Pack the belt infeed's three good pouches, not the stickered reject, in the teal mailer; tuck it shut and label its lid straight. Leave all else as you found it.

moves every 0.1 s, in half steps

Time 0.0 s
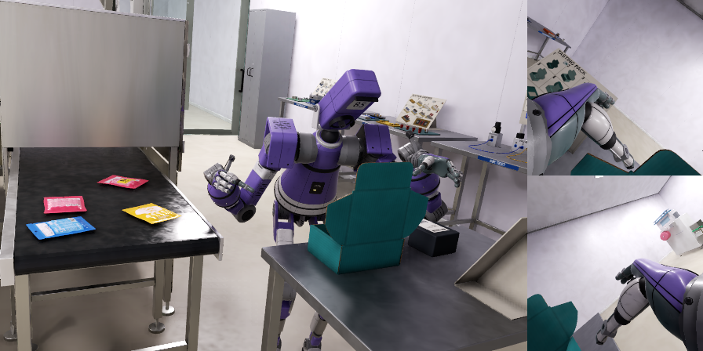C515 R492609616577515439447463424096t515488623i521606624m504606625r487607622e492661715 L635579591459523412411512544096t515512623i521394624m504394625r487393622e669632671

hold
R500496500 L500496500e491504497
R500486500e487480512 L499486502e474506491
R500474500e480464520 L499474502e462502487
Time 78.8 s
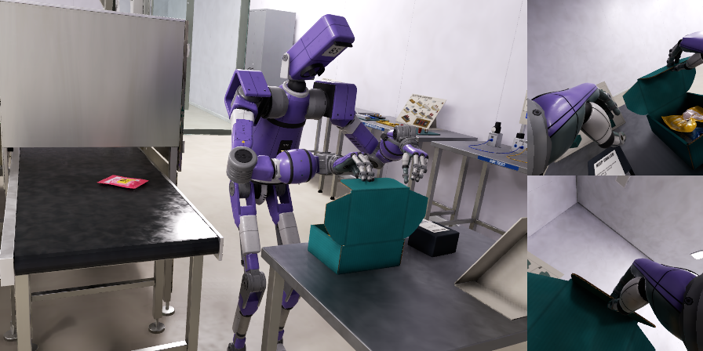C515 R587588592537545419519410460002t514536625i517553625m505554625r487552622e490593624 L634594637487587452474544586033t515476624i524429625m506428625r490460566e632599747

R497556503t500501499i499502500m500502500r500502500e499514510 Lt501489498i499506499m500506499r500500498
R499556497502502501500t500501498i499502499m500500499r500502499 Lt500499500i500501500m500501500r501500500
R500552494t501497499i500508500m500506499r500509499 Lt500503500r500500501
R501548492t501491498i501512500m500512499r501519500
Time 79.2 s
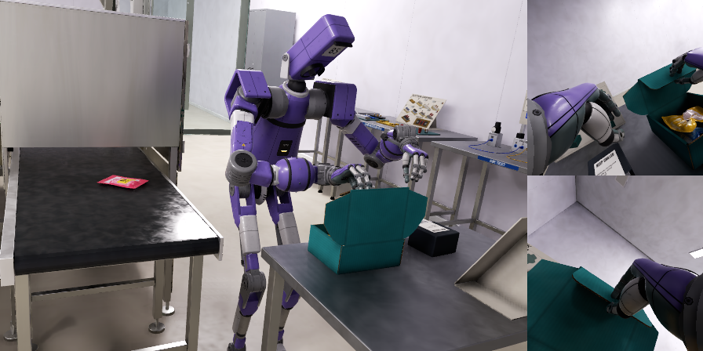C515 R587598593537544418518410460016t514531625i516559625m505565627r487557622e490597627 L634594637487587452474544586028t515473624i523430625m506430625r490460565e632599747

R501536490t501486498i503513500m500514497r501519500
R503524492t500488499i503512500m500511497
R499504504t500494501i502507500m500504499r500504499
R495482515t500500501i504503500m500498501
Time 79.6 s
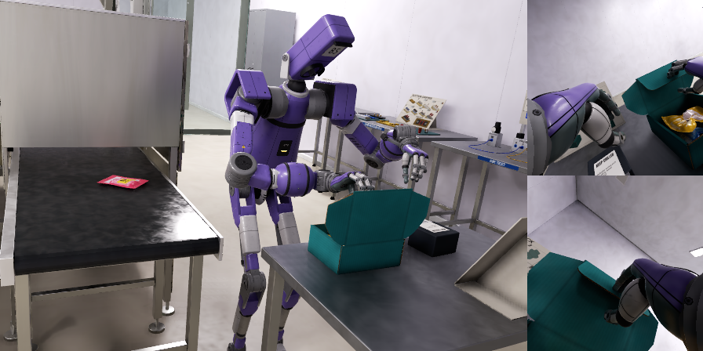C515 R587602592537545418518411459044t515518624i518576625m504578624r488575622e490598628 L633594637487587452474544586032t515477624i524429625m506430625r490460566e632599747

R491456518e495486490
R491444520i503499500m500496501e497482486
R488452528i501498500e497488490
R480468533503500499500i499498500m499497500
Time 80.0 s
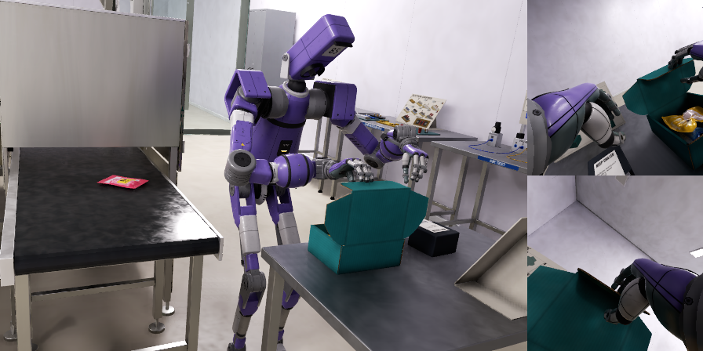C515 R585593596537545419519411459042t515519624i522576625m504575626r488575621e489596626 L634594637487587452474544586032t515477624i524429625m506430625r490460566e632599747

R463474525510498495500
R443476511520496492500i499499500
R434482487526494488500m500499499e424478492
R432488469531492485500m500501499e413468492
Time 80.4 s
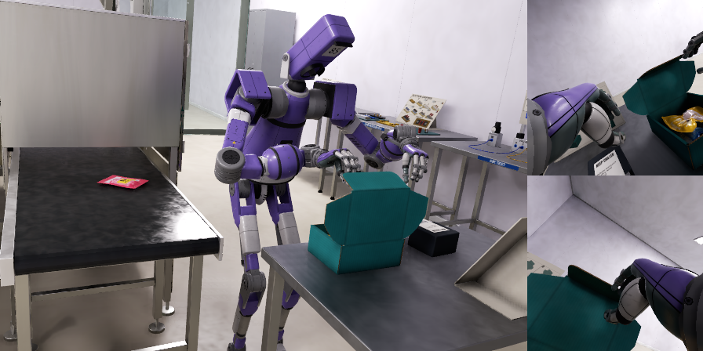C515 R574588600542553426515416448039t515520624i521574625m503573626r488575621e478594625 L634594637487586452474544586032t515477624i524429625m506430625r490460566e632599747

R435490462531492485500e410462497
R433490461531492485500e409458506
R435490462530494487500e410452508
R435492462532494488500e411446513 L501500498
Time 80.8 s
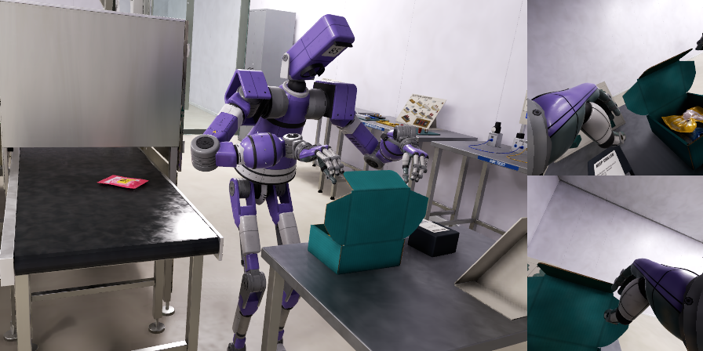C515 R562586593551563441511427432040t515520624i521574625m503574625r488575621e458584626 L634594637487586452474544586032t515477624i524429625m506430625r490460566e632599747

R440494459533492486500e417442519 L505500485501498509500
R448496456531492485500e424444522 L513500469501494520500
R454500452531492485500e441448522 L519498454501492528500
R459502449533494486500e451454519 L523498442503490533500
